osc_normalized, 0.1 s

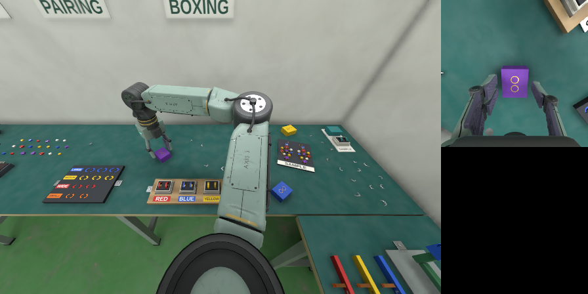R 683 261 45, 0 0 -100, -74 67 0, 61. Base. Head 0 45. Camera 238 0 507, 71 0 -71, 0 -100 0

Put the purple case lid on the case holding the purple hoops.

[0.001, 0.001, -0.029, 0.000, 0.000, 0.000, -0.02, 0.000, 0.000, 0.000, 0.000, 0.000]
